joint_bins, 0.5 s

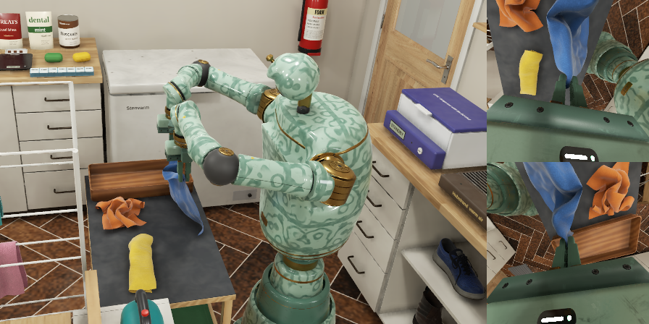R joints 106 54 -85 121 140 -120 22, 413 -223 225, 3 0 -100, 100 -6 3, 3. L joints 110 2 -91 91 137 -109 34, 409 -61 219, 0 0 -100, -100 0 0, 10. Torso joints 318. Base. Camera 712 1371 1132, -28 -82 -50, -96 28 8

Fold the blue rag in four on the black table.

144 100 126 133 138 134 152 3 142 169 130 177 135 128 136 16 128 128 128 128
